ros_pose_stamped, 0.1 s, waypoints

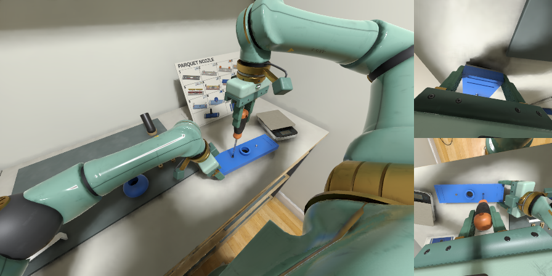R 385 -318 211, 1 0 -100, -6 100 0, 31. L 399 -241 26, -7 -43 -90, 99 -15 0, 79. Base. Head -37 44. Camera 189 -49 449, 57 -43 -70, -60 -80 0
right_pose: {position: {x: 0.3850, y: -0.3183, z: 0.2106}, orientation: {x: -0.029, y: 1.000, z: -0.002, w: 0.004}}
right_gripper: {position: 0.0309}
left_pose: {position: {x: 0.3995, y: -0.2408, z: 0.0264}, orientation: {x: 0.739, y: 0.637, z: -0.169, w: 0.143}}
left_gripper: {position: 0.0794}
base: {forward: 0.0000, left: 0.0000, turn_left: 0.000}
head: {pan: -0.642, tilt: 0.771}

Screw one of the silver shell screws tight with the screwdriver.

right_pose: {position: {x: 0.3864, y: -0.3172, z: 0.2086}, orientation: {x: 0.221, y: 0.975, z: -0.003, w: 0.003}}
right_gripper: {position: 0.0219}
left_pose: {position: {x: 0.3992, y: -0.2411, z: 0.0268}, orientation: {x: 0.741, y: 0.635, z: -0.166, w: 0.142}}
left_gripper: {position: 0.0694}
base: {forward: -0.0002, left: -0.0002, turn_left: 0.000}
head: {pan: -0.635, tilt: 0.771}
